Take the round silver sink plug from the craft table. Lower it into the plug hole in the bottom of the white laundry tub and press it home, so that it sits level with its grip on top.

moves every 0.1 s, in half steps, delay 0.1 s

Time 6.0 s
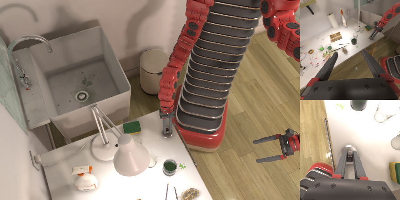C558 R537889433506587450401500488019e549825515 L625808374417556498506512599080e680735412

R492414507
R484412509
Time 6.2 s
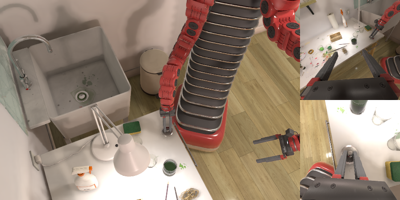C558 R537883434506587450401500488019e549823515 L625808374417556498506512599080e680735412

R484426509
R488454508
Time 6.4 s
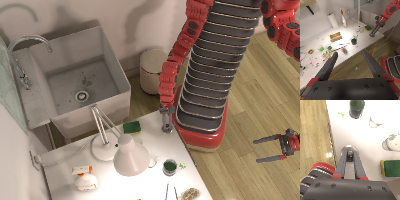C558 R536876435506587450401500488019e548821516 L625808374417556498506512599080e680735412

hold
hold
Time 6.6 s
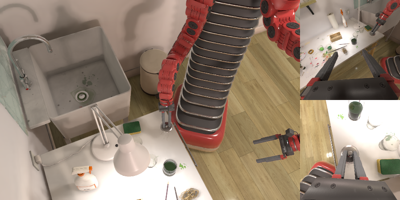C558 R535873435506587450401500488019e547820516 L625808374417556498506512599080e680735412

hold
hold
R481482508500506500500
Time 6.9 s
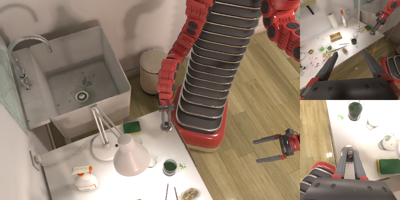C558 R535872435506587450401500488019e547819516 L625808374417556498506512599080e680735412

R460466514500512500500e506494494
R428444524500522500500
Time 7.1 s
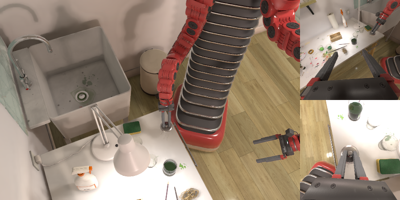C558 R534872435506587450401500489019e547819516 L625808374417556498506512599080e680735412

R400430535498530501500
R377428544500536500500
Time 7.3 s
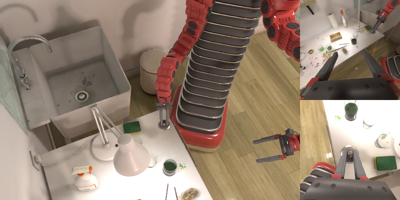C558 R530868437503587450400500493019e547819516 L625808374417556498506512599080e680735412

R365438550500540500500e456478501
R358454556500540500500e447480504
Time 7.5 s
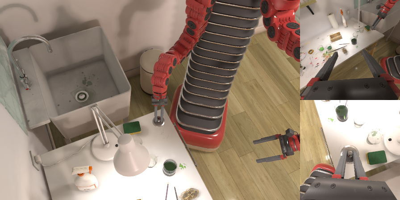C558 R521862440499586450400500503019e546817516 L625808374417556498506512599080e680735412

R354464561501540502500e442484509
R355472565501540502500e440486510
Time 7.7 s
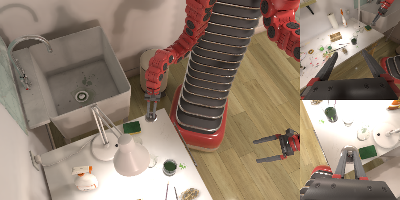C558 R510858443494586450401501513019e542815516 L625808374417556498506512599080e680735412

R353474568501540502500e438486509
R356476569501540502500e436484509
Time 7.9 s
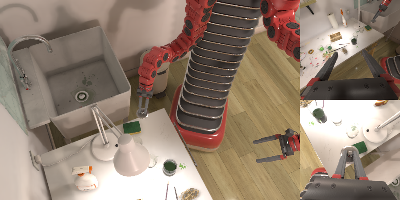C558 R499856448488586451403500524019e537814517 L625808374417556498506512599080e680735412

R357480573500540500500e435482512
R360482576500540500500e433480512
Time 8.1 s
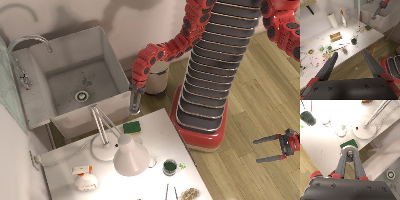C558 R487854453483586453406500534019e532813518 L625808374417556498506512599080e680735412

R359480579501540502500e431478513
R362484582501540502500e431480515
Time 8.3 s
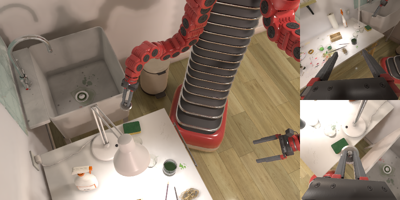C558 R476853459478586455410501544019e527811519 L625808374417556498506512599080e680735412

R362486584501540502500e430478517
R365486585501540502500e428476518
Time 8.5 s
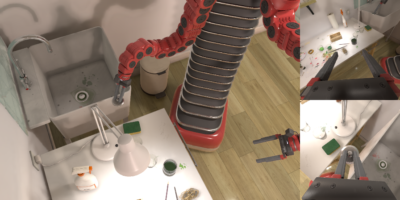C558 R465852465474587458416500554019e521810520 L625808374417556498506512599080e680735412

R368486588501540502500
R369488592501540502500
